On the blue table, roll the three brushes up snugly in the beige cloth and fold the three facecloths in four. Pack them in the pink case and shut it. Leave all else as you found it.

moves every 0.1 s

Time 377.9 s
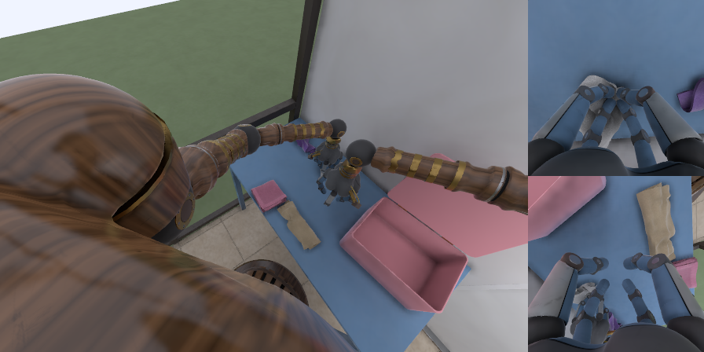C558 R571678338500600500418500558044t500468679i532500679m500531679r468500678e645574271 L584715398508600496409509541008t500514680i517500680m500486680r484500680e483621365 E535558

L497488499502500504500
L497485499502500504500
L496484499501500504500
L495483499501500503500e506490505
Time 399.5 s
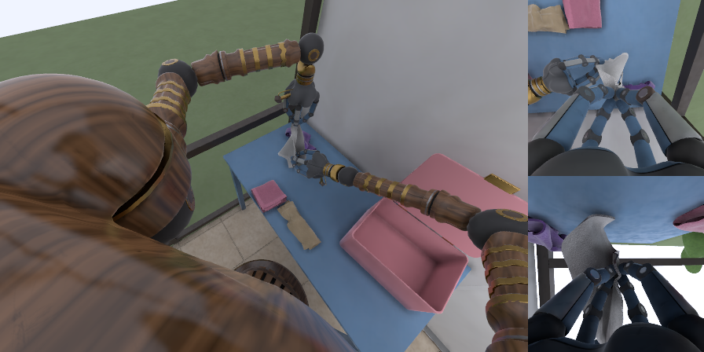C558 R540690395436542564429436471002t500490682i517503682m502511683r486498682e632602275 L536640410500600500404500526007t500514679i517499680m500487679r486499680e435578384 E535558

Rt500515493i482497490m498480490r516502490
Rt500515493m498480490
R499498498
hold
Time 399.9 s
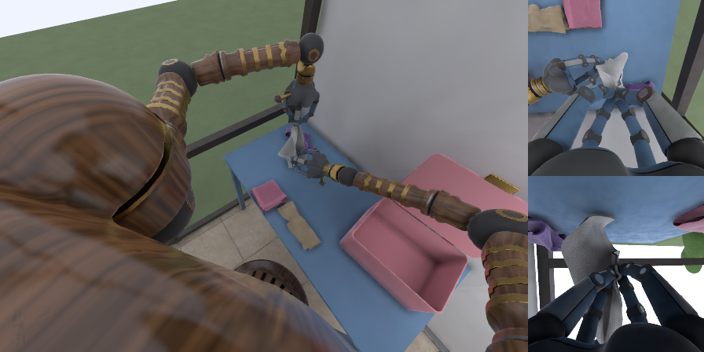C558 R540690395436542564429436471000t500492683i516504682m502511683r487498681e632602275 L536640410500600500404500526007t500514679i517499680m500487679r486499680e435578384 E535558

Rr516502491
R500498498
R499498498
Rm498479490
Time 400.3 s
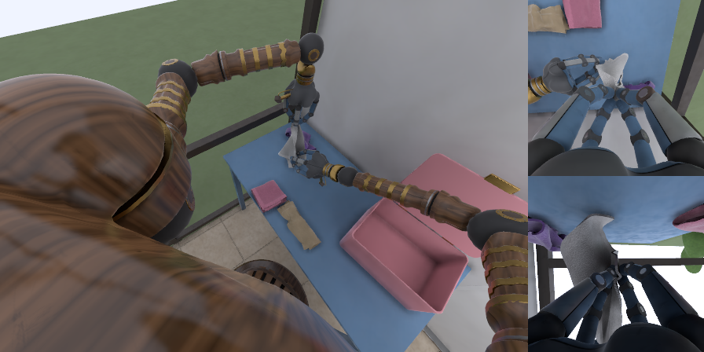C558 R540690394436542564429436471000t500492683i516504682m502511683r487498681e632602275 L536640410500600500404500526007t500514679i517499680m500487679r486499680e435578384 E535558

R499499498
hold
R499498498
hold
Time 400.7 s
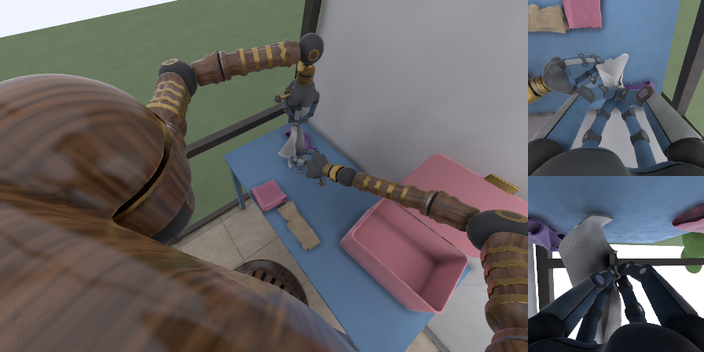C558 R539691394436542564429436471000t500491683i516503682m502510684r487497681e632603275 L536640410500600500404500526007t500514679i517499680m500487679r486499680e435578384 E535558

hold
R500498498
R499499498
hold
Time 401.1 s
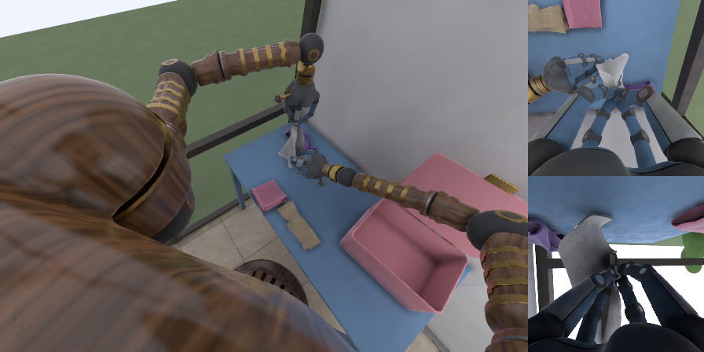C558 R539691394436542564429436471000t500491683i516503682m502510684r487497681e632603275 L536640410500600500404500526007t500514679i517499680m500487679r486499680e435578384 E535558

R499498498
hold
hold
hold
